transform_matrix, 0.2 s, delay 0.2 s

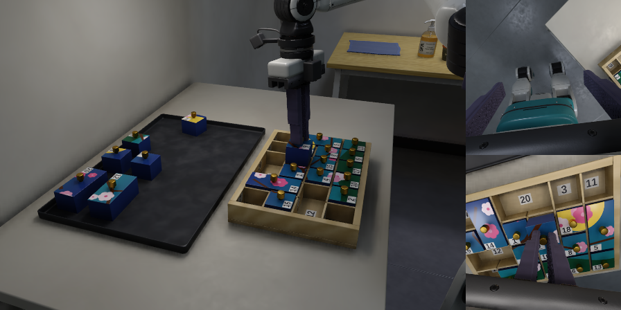R 142 -507 104, -3 12 -99, -97 -24 0, 12. L 301 -53 362, 0 0 -100, 0 -100 0, 128. Base. Camera 698 57 484, -50 -72 -48, -82 57 -1
right matrix: 0.235 -0.972 -0.028 0.142 -0.964 -0.237 0.120 -0.507 -0.123 -0.001 -0.992 0.104; gripper: 0.012
left matrix: 1.000 0.002 0.000 0.301 0.002 -1.000 -0.002 -0.053 0.000 0.002 -1.000 0.362; gripper: 0.128
base: 0.000 0.000 0.000

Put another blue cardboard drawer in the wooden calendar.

right matrix: 0.239 -0.971 -0.023 0.142 -0.964 -0.240 0.117 -0.507 -0.119 -0.006 -0.993 0.094; gripper: 0.000
